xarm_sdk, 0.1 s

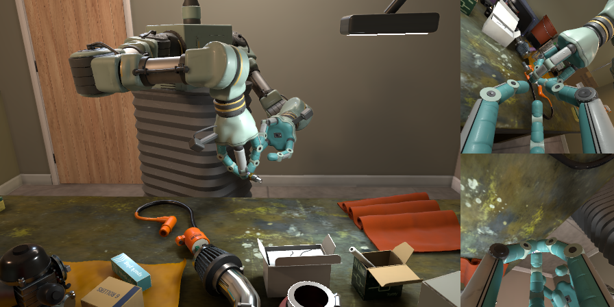R 480 -408 964, -2 30 -95, -61 76 25, 4, tips 0 -8 144, 7 3 143, -14 7 147. L 482 -324 987, 8 -98 -17, -12 -18 98, 29, tips 0 23 147, 20 -11 146, -20 -11 146. Camera 846 -996 1240, -53 78 -32, 83 55 -2
right.set_servo_cartesian([480.1, -408.4, 964.0, 165.5, 9.7, -143.8])
right.set_gripper_position(24)
right.move_thumb(0.0, -7.7, 143.9)
right.move_index(6.6, 2.7, 143.2)
right.move_middle(-13.8, 6.7, 146.7)
left.set_servo_cartesian([482.1, -323.7, 986.5, 100.0, -7.8, 3.5])
left.set_gripper_position(176)
left.move_thumb(0.0, 22.8, 146.9)
left.move_index(19.6, -11.4, 146.3)
left.move_middle(-19.5, -11.4, 146.3)

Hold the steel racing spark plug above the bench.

right.set_servo_cartesian([458.0, -414.8, 978.3, 164.4, 18.3, -127.3])
right.set_gripper_position(0)
right.move_thumb(0.0, 1.6, 138.6)
right.move_index(-6.3, -3.5, 134.2)
right.move_middle(7.3, -4.3, 133.6)
left.set_servo_cartesian([484.1, -343.4, 982.7, 100.0, -7.8, 3.3])
left.set_gripper_position(178)
left.move_index(19.8, -11.6, 146.4)
left.move_middle(-19.8, -11.6, 146.4)
